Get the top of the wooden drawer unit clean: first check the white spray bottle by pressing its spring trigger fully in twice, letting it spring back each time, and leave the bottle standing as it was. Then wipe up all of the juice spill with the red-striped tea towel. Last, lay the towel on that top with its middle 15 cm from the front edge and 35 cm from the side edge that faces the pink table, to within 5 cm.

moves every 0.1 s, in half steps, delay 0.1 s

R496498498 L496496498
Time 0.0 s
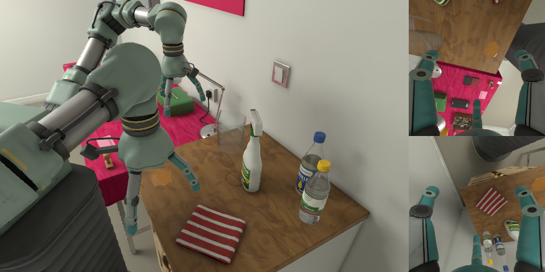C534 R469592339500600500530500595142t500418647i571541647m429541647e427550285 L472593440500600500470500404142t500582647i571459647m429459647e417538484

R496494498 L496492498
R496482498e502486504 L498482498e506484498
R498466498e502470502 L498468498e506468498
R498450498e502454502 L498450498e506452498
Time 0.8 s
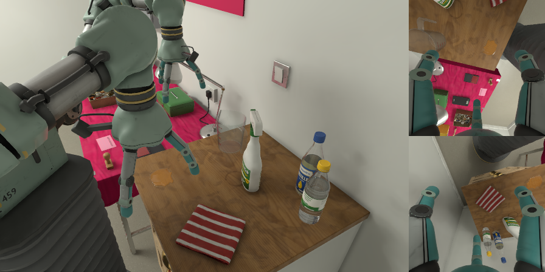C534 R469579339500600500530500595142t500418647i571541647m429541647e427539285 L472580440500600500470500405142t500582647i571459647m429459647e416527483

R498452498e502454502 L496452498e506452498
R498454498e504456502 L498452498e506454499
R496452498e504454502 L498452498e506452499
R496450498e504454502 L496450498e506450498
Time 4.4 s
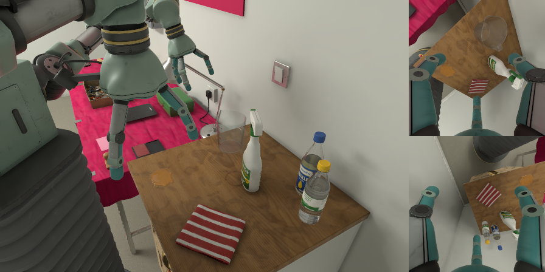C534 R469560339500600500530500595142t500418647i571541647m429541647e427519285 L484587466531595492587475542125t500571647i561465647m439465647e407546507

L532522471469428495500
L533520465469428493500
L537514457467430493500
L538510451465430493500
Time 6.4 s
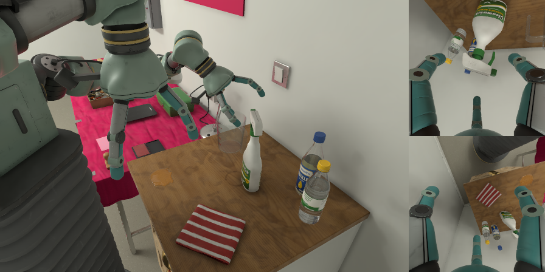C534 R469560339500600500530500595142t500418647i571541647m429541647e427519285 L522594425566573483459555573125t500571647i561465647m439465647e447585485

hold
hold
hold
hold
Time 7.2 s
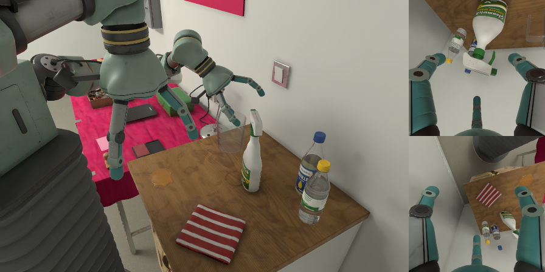C534 R469560339500600500530500595142t500418647i571541647m429541647e427519285 L522593425566573483459555573125t500571647i561465647m439465647e447585485

hold
hold
L506500499
L516506499t500498500
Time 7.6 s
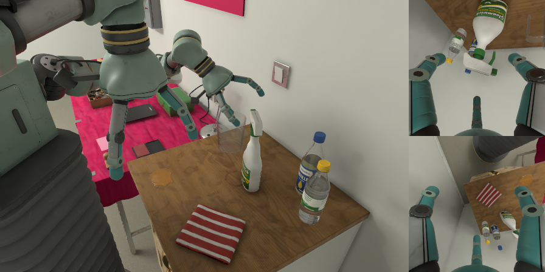C534 R469560339500600500530500595142t500418647i571541647m429541647e427519285 L522593425566573483459555573125t500571647i561465647m439465647e447585485

L532514497500498500500t500494500i495503501m505503501
L546522496t500497500i498501500m502501500
L550526496t500495500i493504501m507504501
L548526496502498500500t500487501i483509501m517509501
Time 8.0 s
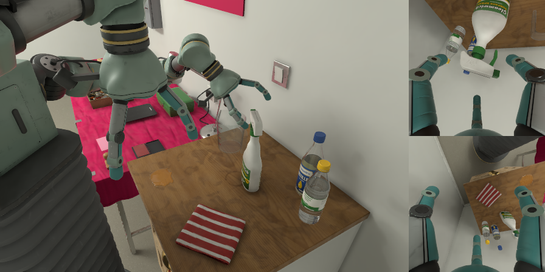C534 R469560339500600500530500595142t500418647i571541647m429541647e427519285 L529597425566573483458555573118t500567647i558467647m442467647e449587482

L538524495t500501500i498501500m502501500
L530518494t500494500i491505500m509505500
L520514494t500505499i508496498m492496498
L512508497
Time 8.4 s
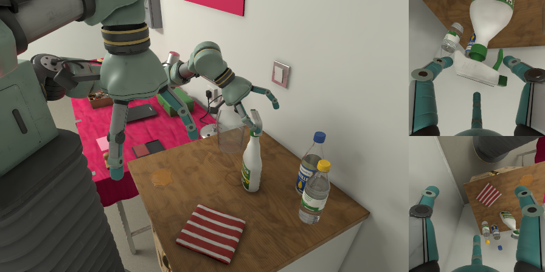C534 R469560339500600500530500595142t500418647i571541647m429541647e427519285 L536601424566573484458554573099t500560647i548472648m452472648e452590478

Lt500505499
hold
Lt500501500i501499500m499499500
Lt500494500i498501500m502501500
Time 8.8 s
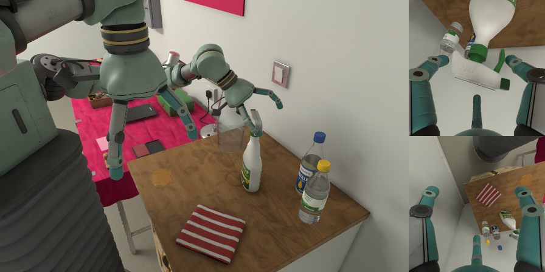C534 R469560339500600500530500595142t500418647i571541647m429541647e427519285 L538603424566573484458554573113t500565646i556468646m444468646e453591476

Lt500486500i488507501m512507501
Lt500496500i497502500m503502500
Lt500496501i493504501m507504501
Lt500488500i483510499m517509499
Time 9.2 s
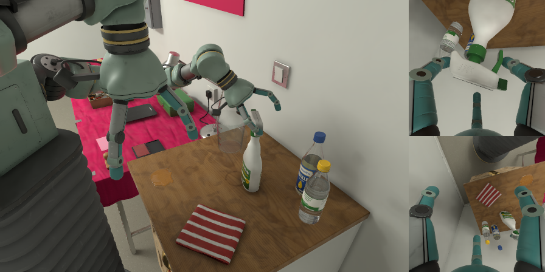C534 R469560339500600500530500595142t500418647i571541647m429541647e427519285 L538603424566573484458554573100t500559646i550471647m450472647e453591476

Lt500481499i476514497m524514497
L498498496t500472496i467520492m530517492
L498496496498502498500t500480498i478516496m513507497
L496496498t500478497i484518495
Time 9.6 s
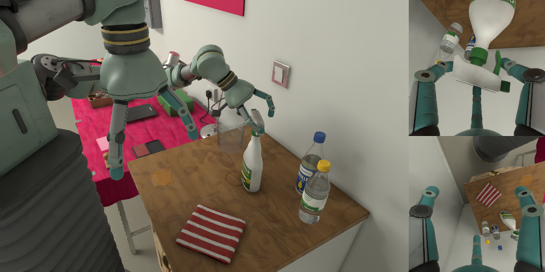C534 R469560339500600500530500595142t500418647i571541647m429541647e427519285 L538604424566573484458554573067t500553647i537472647m478487642e453591476

L494494499500504498500t500484499i495515498m493496503
L494496499500504500500t500492500i496506499m497498501
L494498497500504500500t500501500i498500500m502502498
L496500496t500495500i494509499m502501501
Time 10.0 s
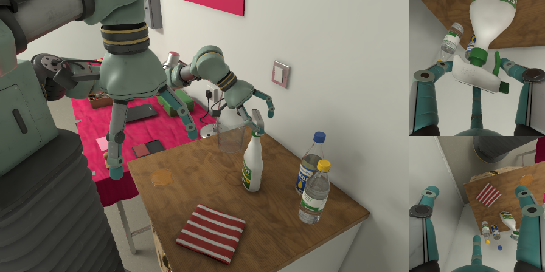C534 R469560339500600500530500595142t500418647i571541647m429541647e427518285 L538603424566573482460554574072t500554647i541471647m475485644e452592477

L496504494500504500500t500485498i483516496m509506498
L498506494t500474497i471523491m519511493
L498506496498504500500t500467493i463527485m525514485
L498504498498504500500i468528486m518510489
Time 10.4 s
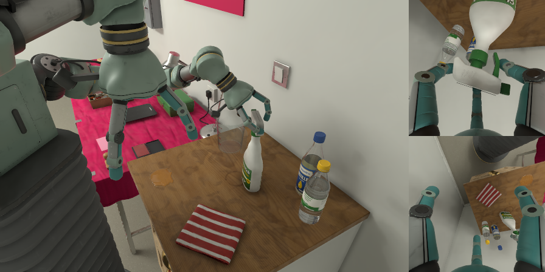C534 R469560339500600500530500595142t500418647i571541647m429541647e427519285 L537604423566573481461554575056t500550646i534470646m489494639e452592477

Lt500468492i469532485m512507493
L496502498500504500500t500470493i471533486m510506494
Lt500471494i473533487m509506495
Lt500473494i474533487m508505495
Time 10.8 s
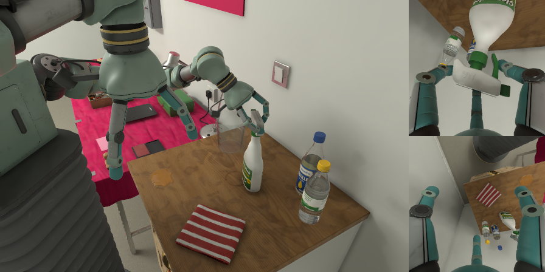C534 R469560339500600500530500595142t500418647i571541647m429541647e427519285 L537605423565573480463554576052t500548646i533469646m493496638e452593477

L500500498498500498500t500474495i476533489m507504496
Lt500475496i478533490m506503497
Lt500476496i479533490m505502497
Li480533490
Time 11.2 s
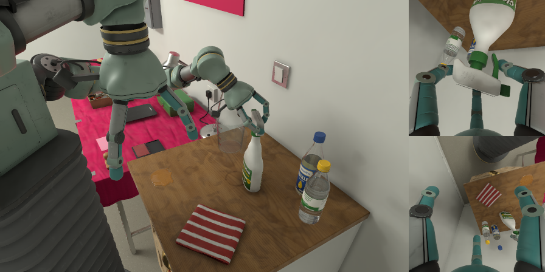C534 R469560339500600500530500595142t500418647i571541647m429541647e427519285 L537605423565573480463554576053t500549646i534469646m493496639e452593477

hold
Lt500487499i488517497m503501499
L498500500500498500500t500499500i499500500m500500501
L498498500500496500500t500501500i501499500m499499500
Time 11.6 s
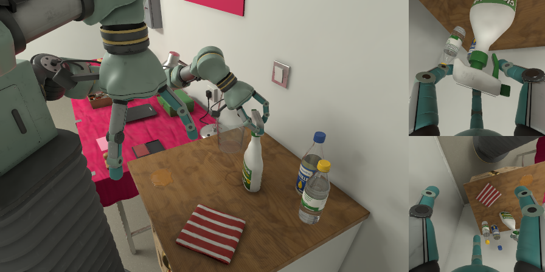C534 R469560339500600500530500595142t500418647i571541647m429541647e427519285 L537605423565573480463554576054t500550646i535469646m493495639e452593477

L498494500500494500500t500502500i501500500m497499500
L498492498t500499500m498499500
L498492496498496498500t500499500i499503500m497499500
L498492498498496498500t500507500i507501500m480489505
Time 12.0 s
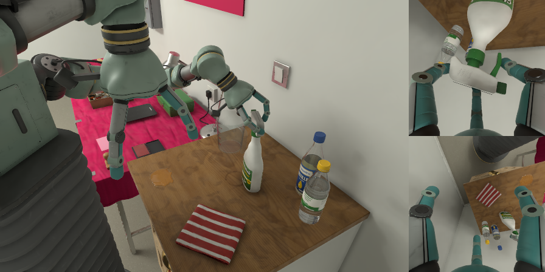C534 R469560339500600500530500595142t500418647i571541647m429541647e427519285 L537604424565573482461553575063t500555646i540465646m491494640e452592477

L498490498498494498500t500514500i514500500m465480507
L498490500t500508500i510504500
L498490500500496500500t500509500i511500500m473485502
L498492500500496500500t500502500i504501500m486492500
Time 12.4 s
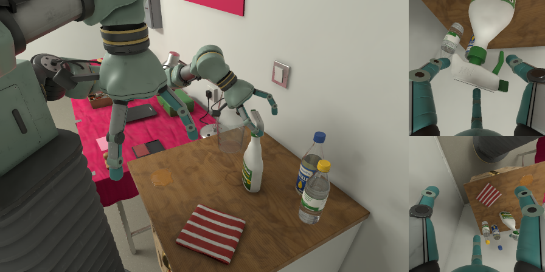C534 R469560339500600500530500595142t500418647i571541647m429541647e427519285 L538603424566573483459554573100t500567646i552468646m459476647e453592477

Lt500506500i507497500m487493499
Lt500502500i503499500
Lt500499500m494497500
Lt500495500i500501500
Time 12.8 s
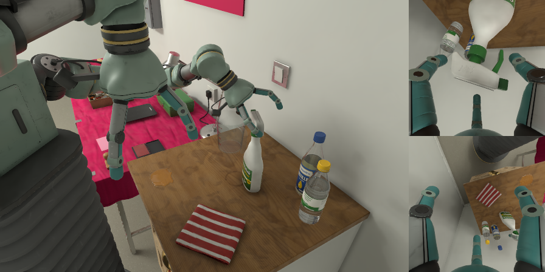C534 R469560339500600500530500595142t500418647i571541647m429541647e427518285 L538603424567573484458554573119t500572646i558466647m444468646e453592476

hold
hold
hold
L500496500500494500500
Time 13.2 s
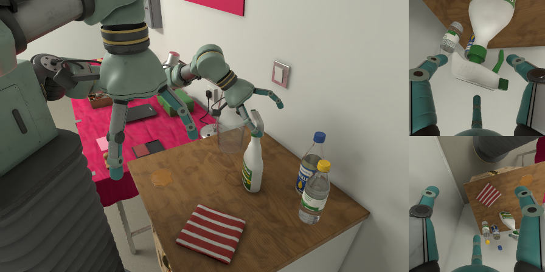C534 R469560339500600500530500595142t500418647i571541647m429541647e427518285 L538603424567573484458554573118t500567646i558467647m442467647e453592476

L502494500500490500500t500494501i493504501m507504501
L502494498t500497500i497501500m503501500
Lt500496500i496502500m504502500
Lt500498500i497502500m503502500
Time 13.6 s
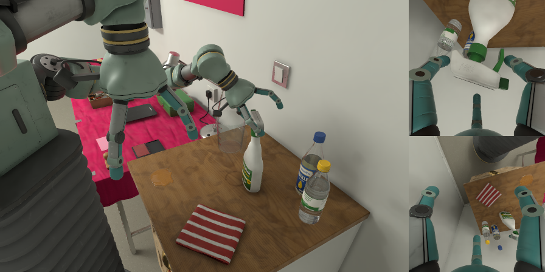C534 R469560339500600500530500595142t500418647i571541647m429541647e427518285 L538602424567573487455554571109t500563647i554469647m446469647e454591475

Lt500498500i497502500m503502500
Lt500497500
Lt500499500i498501500m502501500
Lt500488500i484509499m516509499
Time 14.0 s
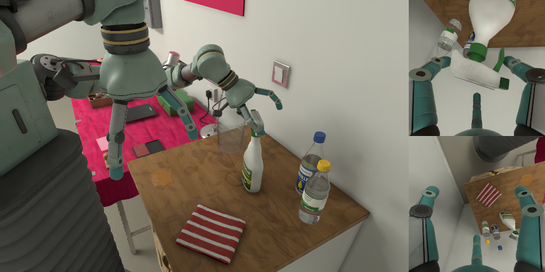C534 R469560339500600500530500595142t500418647i571541647m429541647e427519285 L539602424567573487455554571103t500561647i551470647m449471647e454591475

Lt500477499i471517496m529517496
Lt500499500i503498500m497498500
Li507498500
Li509499499
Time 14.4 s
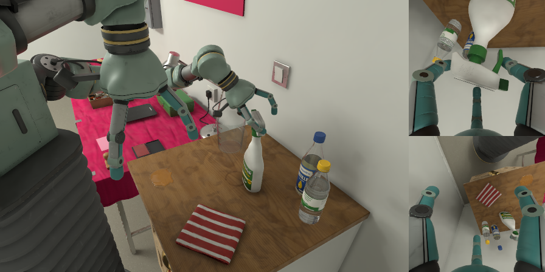C534 R469560339500600500530500595142t500418647i571541647m429541647e427519285 L539603424567573487455554571082t500557647i544471647m467481646e454591475

Li505500499
Li501500500
Lt500497500i496502500m501501500
L496500496t500493500i495503501m504502500
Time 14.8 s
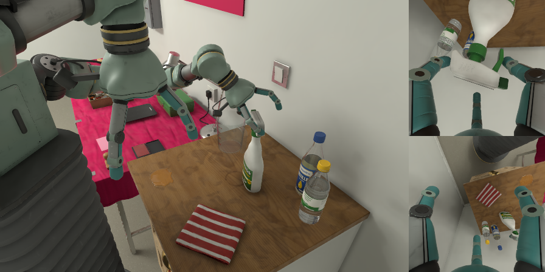C534 R469560339500600500530500595142t500418647i571541647m429541647e427519285 L539602424567573487455554571101t500559647i552470647m450471647e454591475

L496500496500502500500t500486500i486508500m513508499
L496502496t500478498i476514497m524514496
L496502496500504500500t500469494i464523490m533519490
L498502496i467524491m525514492
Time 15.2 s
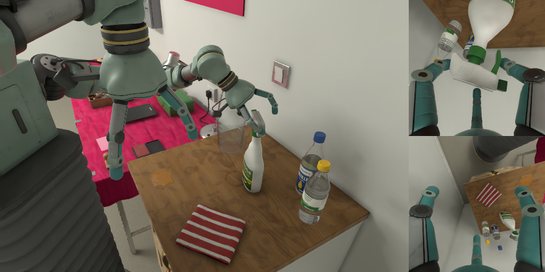C534 R469560339500600500530500595142t500418647i571541647m429541647e427519285 L538603424567573486455554571078t500552647i543470647m468482645e454592475

L498498498500504498500t500464490i467529486m520511491
L496496498t500470494i479527492m504502500
L494496499500504498500t500477496i486526494m493496504
L494498497t500481497i490526496m487493507
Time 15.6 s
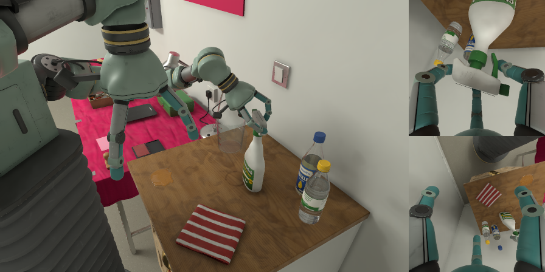C534 R469560339500600500530500595142t500418647i571541647m429541647e427519285 L538604423567573485457554572056t500547646i536469646m489493638e453592476

L496500496498504500500t500478497i488528495m492496504
L498502496t500469492i475533489m508505496
L498504496500504500500t500465490i471534486m515508492
L498504496i471535486
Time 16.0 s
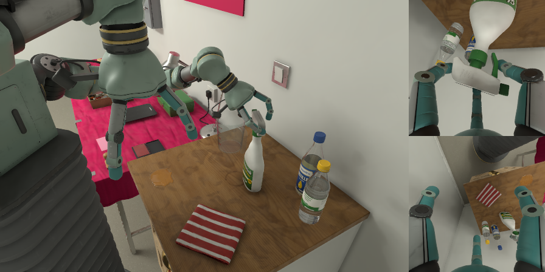C534 R469560339500600500530500595142t500418647i571541647m429541647e427518285 L538604423567573483459555573059t500547646i537470646m485491641e453593476

L498504496500502500500m505503498
Lt500468491i473538486m500499501
L498502496i474539486m500498501
hold
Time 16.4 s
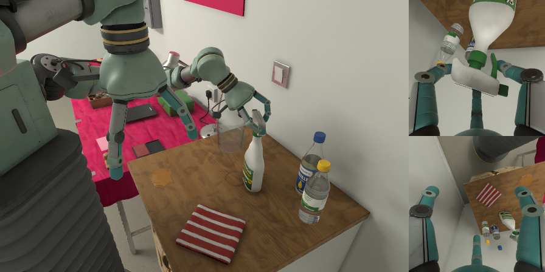C534 R469560339500600500530500595142t500418647i571541647m429541647e427519285 L538605423567573483460554574054t500546646i537468646m491494638e453593476

Li476538487m500501500
hold
Lt500476495i479529492
L498500498500498500500t500492499i492508499m500499500
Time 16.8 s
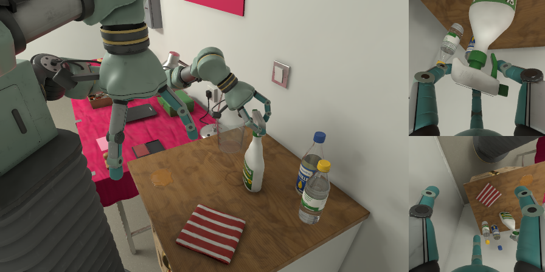C534 R469560339500600500530500595142t500418647i571541647m429541647e427519285 L538605423567573483460554574054t500546646i537469646m491494638e453593476

L498498498500496500500t500501500i501500500
L498496498t500502500i502500500m498498500
L498494496498496500500m499499500
L498494496498496500500t500499500i498503500m498498500
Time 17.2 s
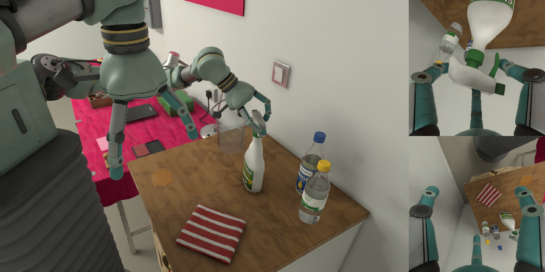C534 R469560339500600500530500595142t500418647i571541647m429541647e427519285 L538604424567573484458554573063t500552646i542464646m490493638e453593476

L498492498498494500500t500503500i503502500m489493503
L496492498t500512500i511498500m470483507
L496492498498496500500t500505500i507505500m472485507
L498490500500496500500t500510500i511502500m472485504
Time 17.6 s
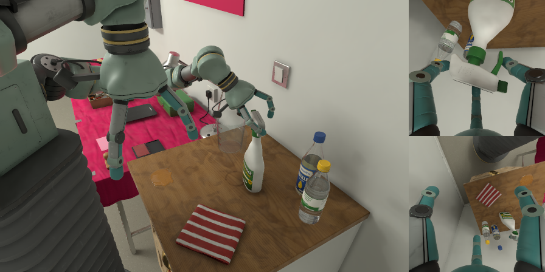C534 R469560339500600500530500595142t500418647i571541647m429541647e427519285 L538604424567573486456554572087t500560646i549464646m472482644e453592476

L498490500500496498500t500502500i504503500m485492501
L498492500500496498500t500509500i509497500m484492500
Lt500504500i506497500m488494500
Lt500501500i502499500
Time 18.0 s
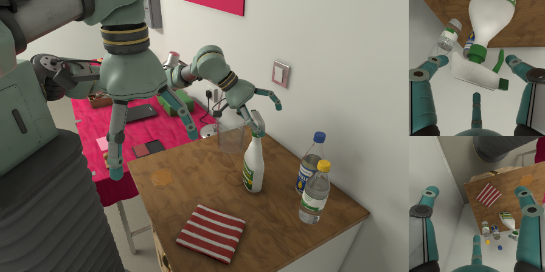C534 R469560339500600500530500595142t500418647i571541647m429541647e427519285 L539603424568573487455555570114t500568646i558466647m448470646e454592475

Li498501500
hold
Li499501500
hold
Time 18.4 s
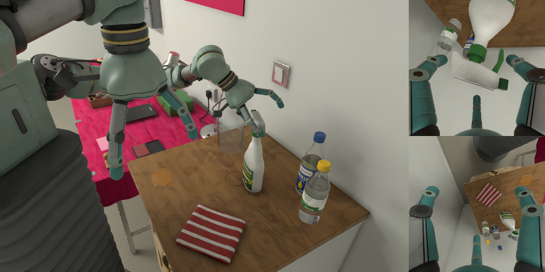C534 R469560339500600500530500595142t500418647i571541647m429541647e427518285 L539603424568573487454555570117t500567646i558466647m443467646e454592475

hold
L484488501t500501500i501500500m499499500
L470478501t500504500i503498500m496498500
L450462502i504498500
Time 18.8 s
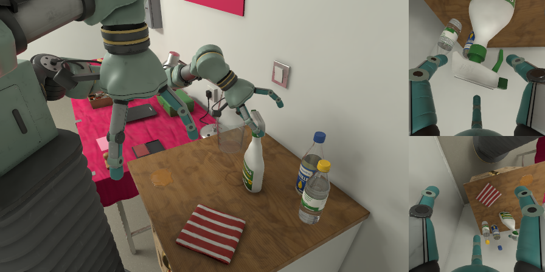C534 R469560339500600500530500595142t500418647i571541647m429541647e427518285 L537602424568573487455555570118t500567646i558466647m442466646e454591476

L434454498500500502500
L418462483503502510500t500504500i503498500m497498500
L410480459503502516500t500503500
L404506430506504526500t500504500i503498500m496498500
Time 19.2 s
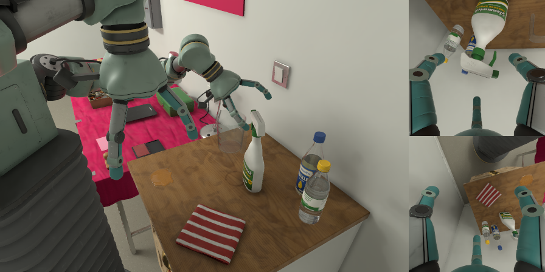C534 R469560339500600500530500595142t500418647i571541647m429541647e427518285 L525595423565575488453553571128t500573646i562464647m438464646e452587480

L400526410507504532500t500502500m498499500e543476458
L397538396509506537500t500503500i503498500m497498500e553474443
L401546396509506537500e555472435
L415558399509506537500t500503500i503499500m497498500e554490423
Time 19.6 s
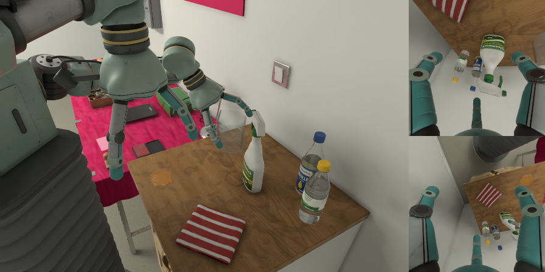C534 R469560339500600500530500595142t500418647i571541647m429541647e427519285 L506601407549586490446539574137t500576646i566462646m434462646e458582474

L438574407509506537500i502499500
L467596412507506536500t500502500i502499500m498499500
L491616418507504536500t500502500i502499500m498499500
L507628421507504534500
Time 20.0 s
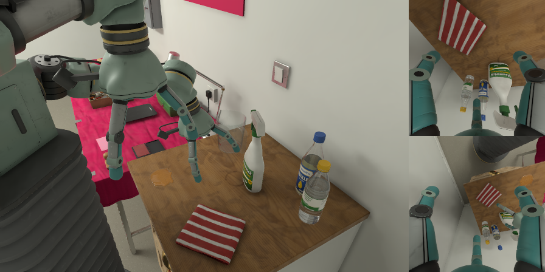C534 R469560339500600500530500595142t500418647i571541647m429541647e427518285 L496617390528596494442522578142t500579646i569460646m431460646e467583460

L512630425509506533500t500502500i501499500
L510620431506506530500
L509602439506504524500
L506574455503502516500
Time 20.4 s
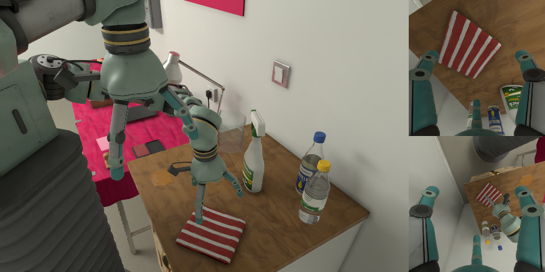C534 R469560339500600500530500595142t500418647i571541647m429541647e427518285 L498640377506600498441505581142t500582646i571459646m430459646e469595444

L503548470503502510500
L501522486
L498506494500500502500
hold
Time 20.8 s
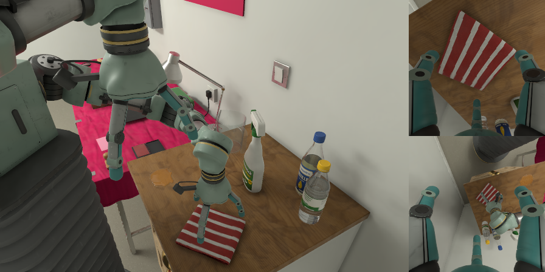C534 R469560339500600500530500595142t500418647i571541647m429541647e427518285 L499649371500600500442500581142t500582646i571459646m430459646e469600435

hold
hold
Lt500501500i502499500m498499500
Lt500509496i508496496m492495496
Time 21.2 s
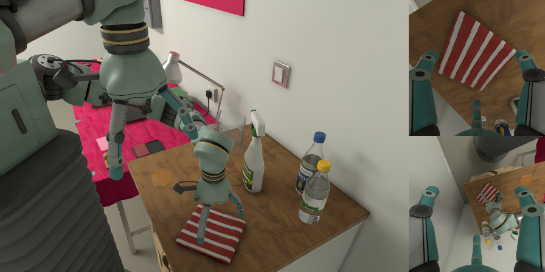C534 R469560339500600500530500595142t500418647i571541647m429541647e427518285 L499649371499600500442500581142t500582646i571459646m430459646e469600435

Lt500518489i516491490m483491490
Lt500524483i521488485m479488485
Lt500518485i517490486m483490486
hold
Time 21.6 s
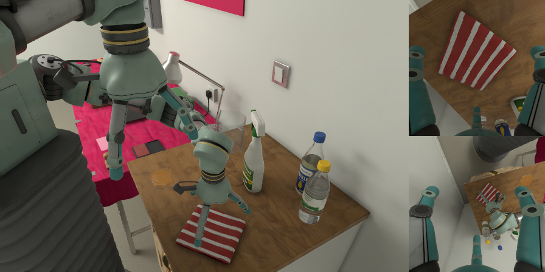C534 R469560339500600500530500595142t500418647i571541647m429541647e427518285 L499649371500600500442500581142t500604633i589449635m411449635e469600435

hold
Li502499498
hold
L498502500e502496498
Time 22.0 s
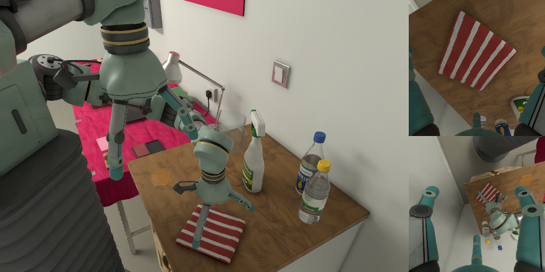C534 R469560339500600500530500595142t500418647i571541647m429541647e427518285 L499649372500600500442500581142t500609627i595445629m405445629e469600435

L500512500e500498500
L502528502e500502498
L504544502e494514497
L504550502
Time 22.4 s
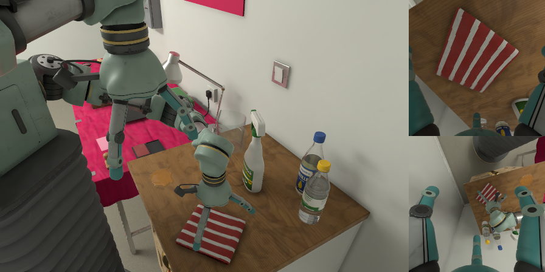C534 R469560339500600500530500595142t500418647i571541647m429541647e427518285 L499653372500600500442500581142t500609627i596445628m405445629e469600435

L502546500
L500534500
L496524500500500498500
L496512498
